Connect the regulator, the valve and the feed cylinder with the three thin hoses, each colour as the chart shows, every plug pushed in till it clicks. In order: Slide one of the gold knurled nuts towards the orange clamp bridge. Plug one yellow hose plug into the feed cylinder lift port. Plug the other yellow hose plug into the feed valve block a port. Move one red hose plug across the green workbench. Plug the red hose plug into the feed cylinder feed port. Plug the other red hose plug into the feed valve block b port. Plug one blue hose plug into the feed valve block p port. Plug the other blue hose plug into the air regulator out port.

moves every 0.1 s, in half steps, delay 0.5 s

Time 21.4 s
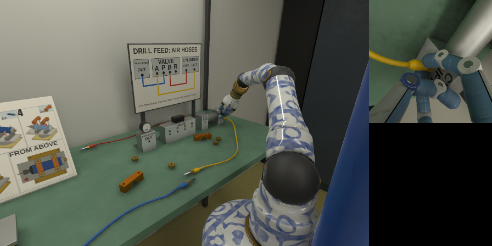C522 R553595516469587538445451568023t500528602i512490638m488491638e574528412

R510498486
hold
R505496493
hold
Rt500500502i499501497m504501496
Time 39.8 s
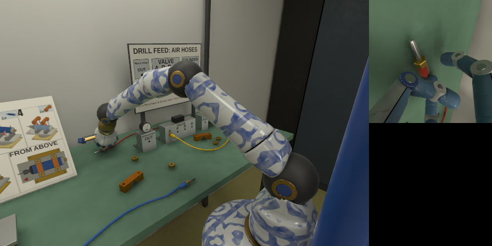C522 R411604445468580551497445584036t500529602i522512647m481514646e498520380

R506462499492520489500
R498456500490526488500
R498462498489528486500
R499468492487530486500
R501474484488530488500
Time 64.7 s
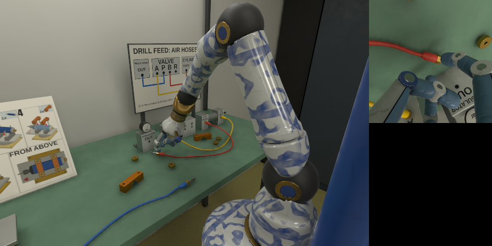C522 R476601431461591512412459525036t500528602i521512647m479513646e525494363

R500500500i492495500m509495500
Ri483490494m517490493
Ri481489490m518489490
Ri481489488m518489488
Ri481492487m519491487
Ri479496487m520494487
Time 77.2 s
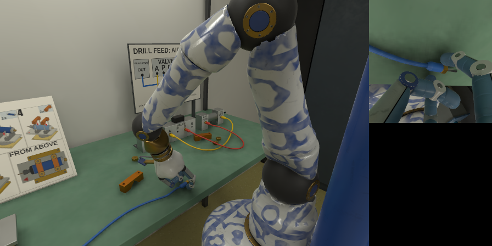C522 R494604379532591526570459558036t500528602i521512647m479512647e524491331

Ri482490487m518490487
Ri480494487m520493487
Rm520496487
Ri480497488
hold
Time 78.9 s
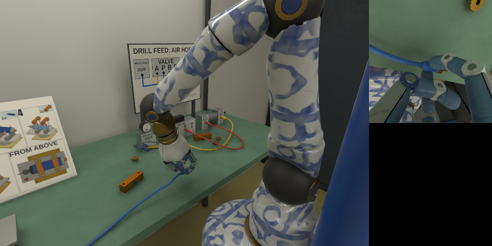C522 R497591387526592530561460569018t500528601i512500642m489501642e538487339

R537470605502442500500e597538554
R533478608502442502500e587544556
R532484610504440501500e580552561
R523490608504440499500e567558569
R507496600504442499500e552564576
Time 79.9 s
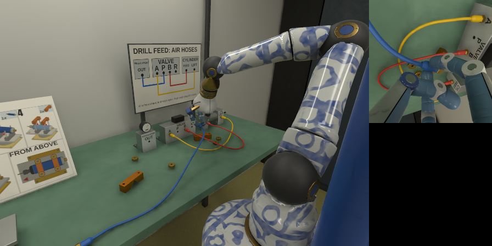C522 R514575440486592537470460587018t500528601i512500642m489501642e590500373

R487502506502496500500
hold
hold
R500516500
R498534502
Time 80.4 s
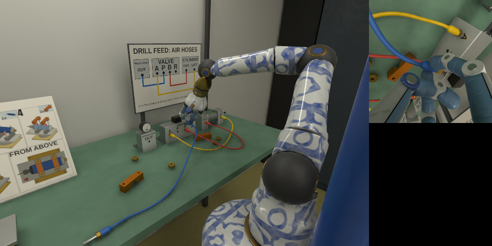C522 R502579453474592531443460572018t500528601i512500642m489501642e590513393

R497548505
R495552505
R493550505
R493544507
R492530510
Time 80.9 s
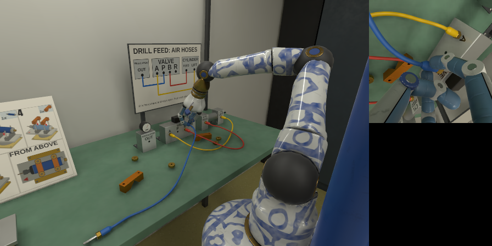C522 R502581454474591531442460571018t500528601i512500642m489501642e588514395

R492518510
hold
R498502502
hold
hold
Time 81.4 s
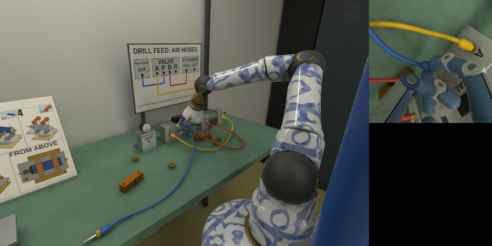C522 R500594456474592531442460571018t500528601i512500642m489501642e586517399

R500498500
hold
hold
R497498505
R493498507
R492496512497500496500
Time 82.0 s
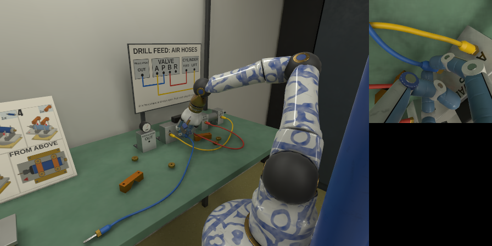C522 R499596457474591531442460571018t500528601i512500642m489501642e585518401

R492496512
R489498516512502508500e504502499
R489500516524502518500
R487496517519500515500
R481496522
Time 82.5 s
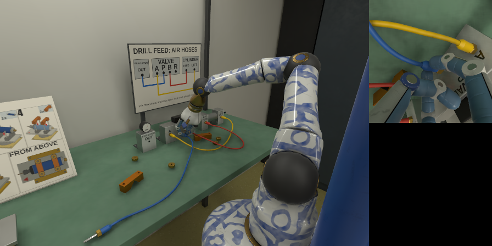C522 R499595458474591531442459571018t500528601i512500642m489501642e584518401

R478498524500500502500
R478498526498500500500
R480498524
R482500524t500500499m519505491
R481500522m520507492
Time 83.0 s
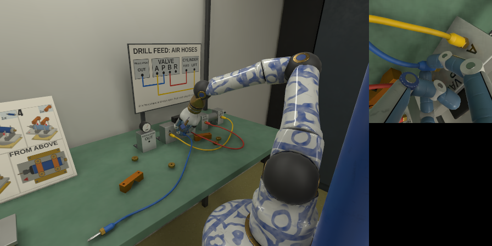C522 R496595461469586539446450567019t500528601i512495640m489497640e585518401

R483500521
R488500514t500500501
R493500507t500500502
R502500498
R510500488
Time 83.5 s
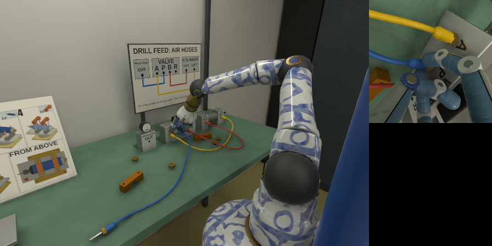C522 R492594465469587538446451568024t500528601i513489638m489490637e581520404

R515500481
R515500481
R512498486t500500499i479499487m520498488
Ri479494486m520494486
hold
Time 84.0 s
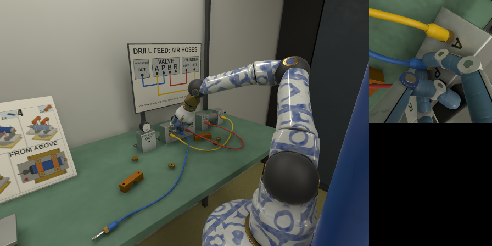C522 R492594467469587539446450568022t500528602i513491639m489492638e581521405

Ri479493485m520492485
Ri499502497m500502497
Rt500500501i512507502m488506503
Ri514511506m485509507
Ri518514508m485509507
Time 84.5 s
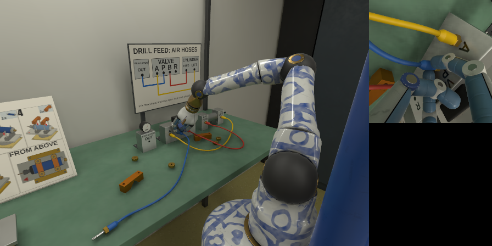C522 R494594464468586539446449567018t500528602i512502643m490503642e583519402

Rm491507505
Ri504504503m495504503
Rt500500499i498499501m499502502
Ri496498500
Rt500500499
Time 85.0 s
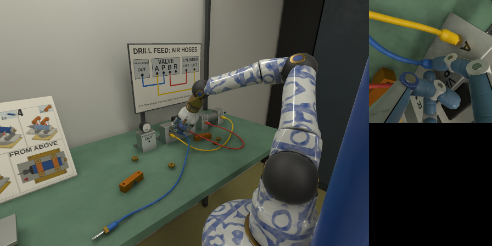C522 R494594463468586539446450567023t500528602i515505641m487505640e584519402

Ri498499500
hold
Rt500500501
hold
R502494498
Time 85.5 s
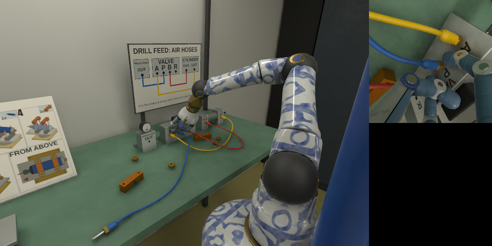C522 R494594463468586539446450567037t500528602i524513647m478512646e583519402

R508470486
R513444469500498498500
R510434439500486498500
R497440413498472498500e538488465
R479462394498462498500e533502480
R464484387498456498500e520510497
R455500382497450496500e510518512
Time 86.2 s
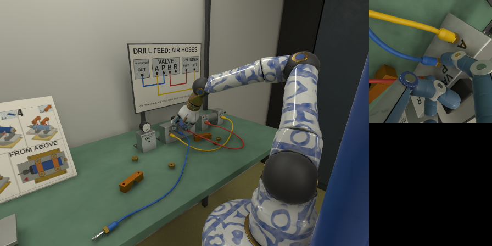C522 R496588460468586539445450567036t500528602i522512647m479512646e585515398

R455504382495446497500
R453504382495442497500
R453504382497440496500e480528538
R453504382497438496500e470532546
R453504382497436496500e456530548
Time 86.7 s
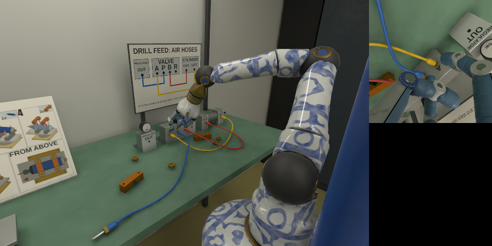C522 R490580436460587528428451549036t500528602i522512647m479512646e592514393

R453504382497438496500e441524547
R451504381497438496500e426518543
R453504382499440496500e415514537
R451504383500442498500e404512531
R451504383500446498500e397508524
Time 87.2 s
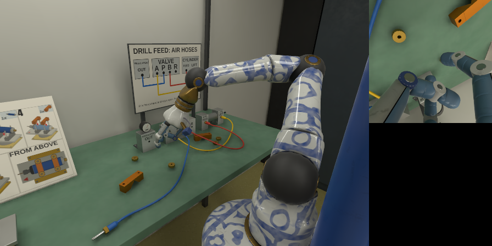C522 R478581405455589504411455506036t500528602i522512647m479512646e588519400

R453504382500450498500e389504514
R455508384500456498500e389502501
R459516394500464498500e395502494
R468528422500476500500
R482536454498488502500
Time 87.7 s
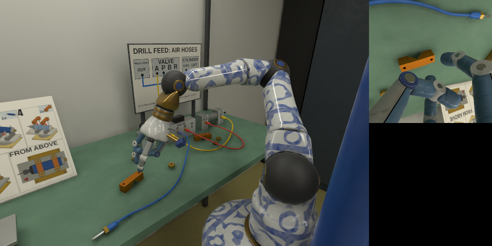C522 R463582371463591480421458456036t500528602i522512647m479512646e562523411

R493526481498496502500
hold
R500500500500500500500
hold
R498504500
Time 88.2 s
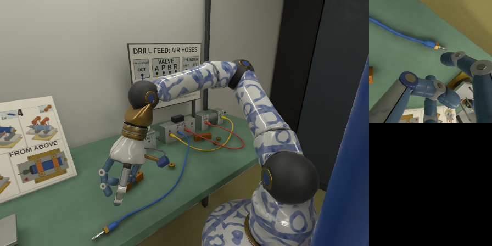C522 R454587348472592472435460435036t500528602i522512647m479512646e541523410

R493526497500498500500
R487548494500494500500
R489556494
R493552497e481522507
R500540500e489518508
R500530502e495510505
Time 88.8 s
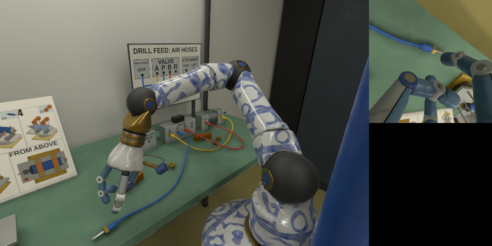C522 R454590347472591471436460435036t500528602i522512647m479512646e538523410

R500514500e498502502
R500504500500498500500e498502500
hold
R500500500
hold
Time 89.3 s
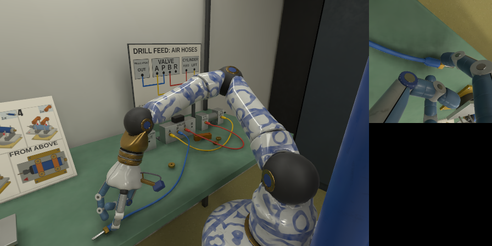C522 R452602346473591470438460433036t500528602i522512647m479512646e533528411

hold
hold
hold
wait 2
Ri492496500m509495501
Ri483490493m517490493
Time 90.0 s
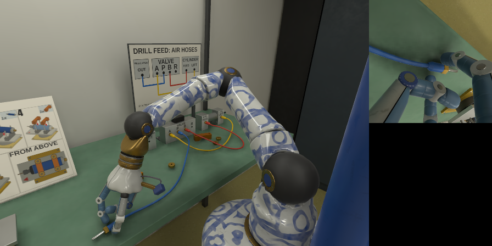C522 R452604346473591470438460433036t500528602i522512647m479512646e532529412

Ri481489490m519489490
Ri481489488m519489488
Ri481492487m519492487
Ri479495487m520495487
Ri479498487
hold
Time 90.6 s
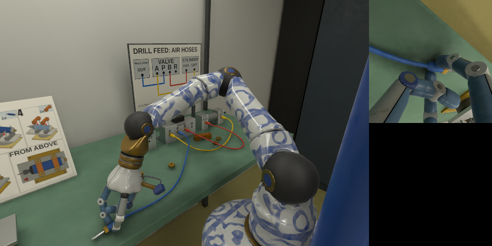C522 R452604346473591470438460433020t500528602i512505644m489505643e532529412

hold
Rm520498488
hold
hold
R500464514500510502500
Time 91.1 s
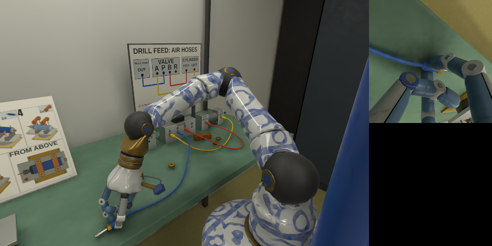C522 R452604346473591470438460433018t500528602i512501642m489501642e532529412

R504432532500522502500
R510426557500540502500
R510442578498554500500e576456483
R509456588496560499500e572462481
R510464590493562497500e563466479
R512470589489562496500e555472480
R514474589485562495500e552482483
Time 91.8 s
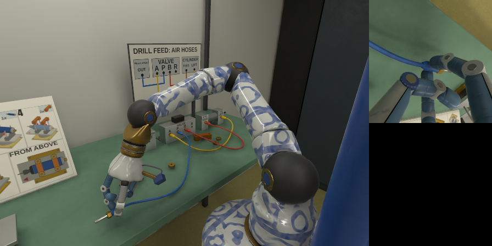C522 R452595350469591473432459440018t500528602i512501642m489501642e537525411

R516478591481562497500e552488487
R520484590480562500500e555494488
R526494591478562502500
R528502590479562506500
R526512589481562507500
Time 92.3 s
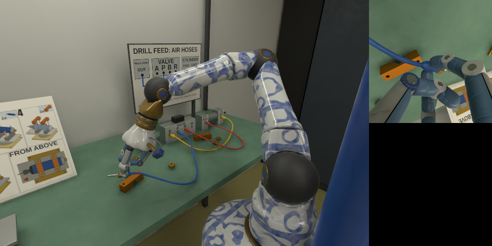C522 R455585374460591488410458488018t500528602i512501642m489501642e556515406

R524522589485562507500
R520536592489560506500e515482479
R518542592493554505500
R514540581499538504500
R511530563502524502500
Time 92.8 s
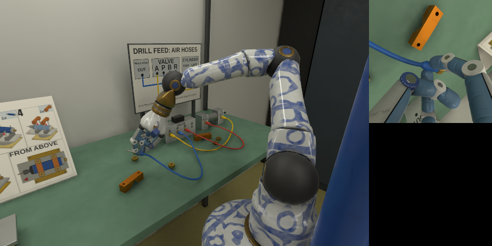C522 R461583398453588495421460546018t500528602i512501642m489501642e570513402

R506516535
R502506512
hold
hold
R509504517
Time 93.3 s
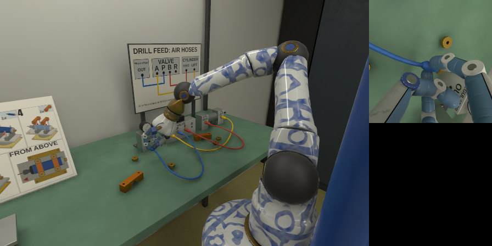C522 R466592421449586510451462579018t500528602i512501642m489501642e573510398

R518510533
R513510538
R503508530
R499502516
R499500506
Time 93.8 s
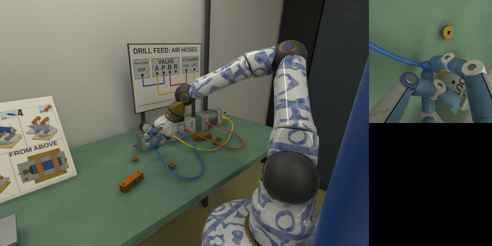C522 R467593424450585512453461580018t500528602i512501642m489501642e572510398

hold
hold
R497500505
R493500507
R492498510498500498500
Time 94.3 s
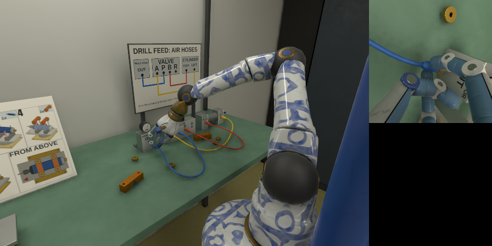C522 R469595431450586512453461580018t500528602i512501642m489501642e574514402

R495496507495500497500
R495496507493498495500
R493496507
R490498514512506508500
R489500516524512518500
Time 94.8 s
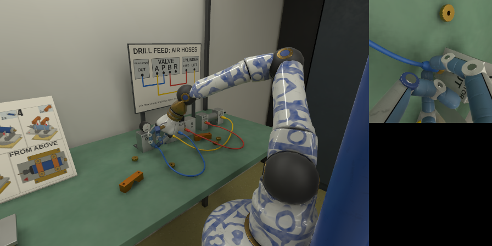C522 R468596433450586512453461580018t500528602i512501642m489501642e573515402

R487496517519508515500
R483496521
R481498528
R478498526500500500500
R480498526
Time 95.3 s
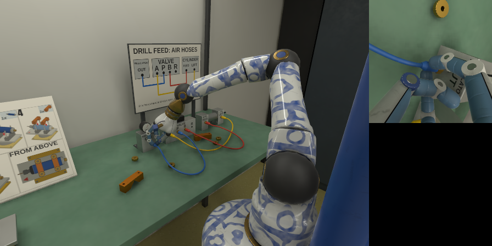C522 R466595435449585515456459580018t500528602i512499641m489499641e571516404

R480498524e491520520
R482498524500500502500e493520517
R481500522
hold
R493498507t500500499
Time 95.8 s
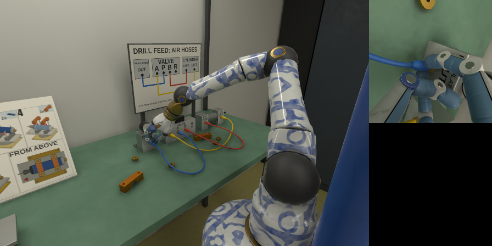C522 R463595439446582520458454578021t500528602i511493638m488492639e568513403

R502498498
R510498488
R515498483
R515498483
R512498486
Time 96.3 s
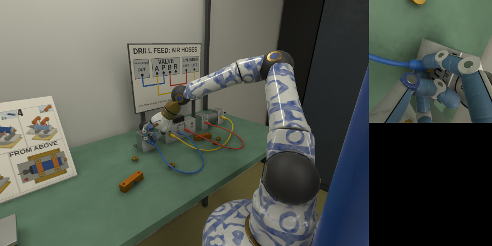C522 R461595442446582519458454578023t500528602i511491638m488490638e567517406

hold
Rt500500501
Ri480495486m521494486
Ri498501496m502501496
Rt500500499i509505498m491505498
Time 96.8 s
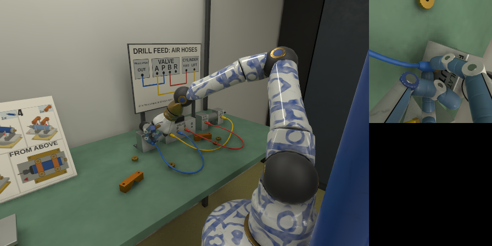C522 R463595439445581520459453578019t500528601i511502642m488502643e569514403

hold
Ri510505499m489505499
Ri509506504m492506504
Rt500500501i504504505m497504505
Ri500502504m501502504
Rt500500501i499501503m502501502
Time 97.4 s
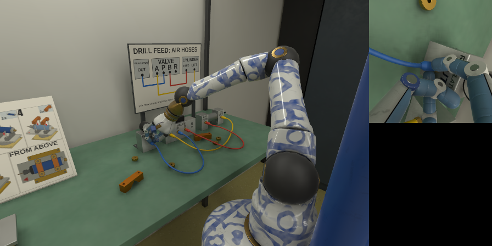C522 R464594438445581520459453578023t500528602i513506640m486506641e570513402

Ri499500502m502500501
hold
Ri499500501
hold
hold
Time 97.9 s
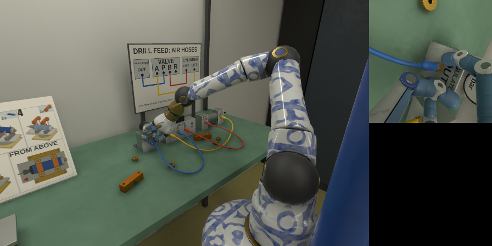C522 R464595438445581520459453578038t500528602i523512644m477512645e570513402

R510466488
R520434476
R532416462
R537412455
R545414445e560478447
R550420438e564486448
R552426438e564494448
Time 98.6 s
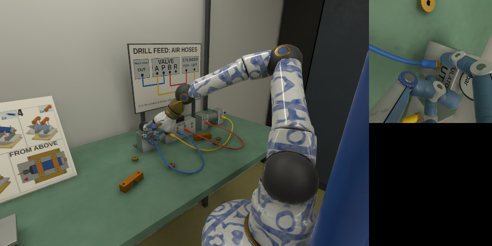C522 R466588436445581520459453578036t500528602i521512647m479512646e573511399

R550430438e561502453
R542442448e549506465
R532458462e534506476
R519478478e518506489
hold
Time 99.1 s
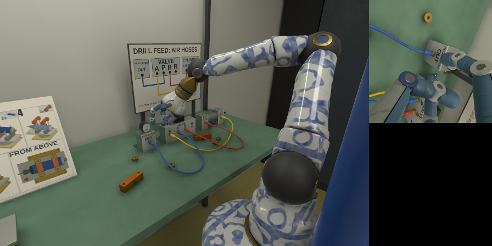C522 R476568423445581521460453578036t500528602i521512647m479512646e585505387

hold
hold
hold
hold
hold
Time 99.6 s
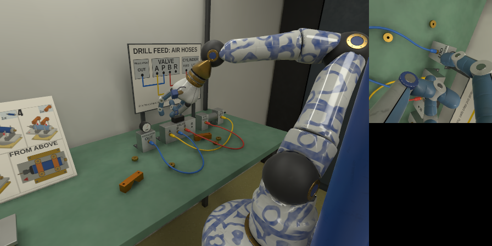C522 R484557413445581520459453578036t500528602i521512647m479512646e597506377

hold
hold
hold
hold
hold
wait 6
